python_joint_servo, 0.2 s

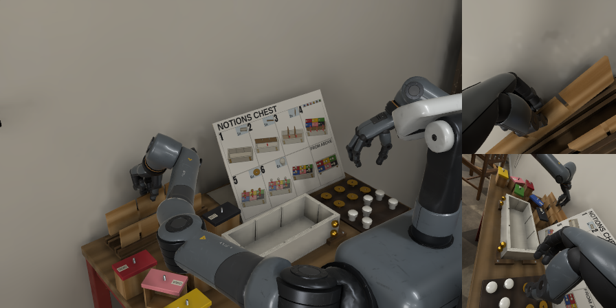R joints 12 82 9 110 112 -81 -35, 496 -351 209, 0 2 -100, 48 88 2, 43, tips 17 17 124, 26 77 125, 6 77 124, -13 40 67. L joints 74 30 -64 51 51 -61 50, 808 155 105, 0 0 -100, -99 -14 0, 0, tips 17 -40 123, 24 -56 125, 6 -55 125, -13 -41 58. Torso joints 585. Base. Camera -333 623 936, 73 -47 -50, -54 -84 0
right.servo_j([0.203, 1.430, 0.152, 1.924, 1.962, -1.407, -0.611])
right.gripper.move(0.043)
right.move_thumb(0.017, 0.017, 0.124)
right.move_index(0.026, 0.077, 0.125)
right.move_middle(0.006, 0.077, 0.124)
right.move_ring(-0.013, 0.040, 0.067)
left.servo_j([1.299, 0.530, -1.120, 0.894, 0.894, -1.062, 0.864])
left.gripper.move(0.000)
left.move_thumb(0.017, -0.040, 0.123)
left.move_index(0.024, -0.056, 0.125)
left.move_middle(0.006, -0.055, 0.125)
left.move_ring(-0.013, -0.041, 0.058)
torso.move(0.585)
base.move(0.000, 0.000, 0.000)

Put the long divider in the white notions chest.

right.move_thumb(0.017, 0.016, 0.123)
right.move_middle(0.006, 0.076, 0.125)
right.move_ring(-0.013, 0.040, 0.066)
left.servo_j([1.346, 0.561, -1.080, 0.939, 0.915, -1.145, 0.845])
left.move_thumb(0.021, -0.069, 0.110)
left.move_index(0.023, -0.042, 0.119)
left.move_middle(0.006, -0.040, 0.117)
left.move_ring(-0.013, -0.041, 0.057)
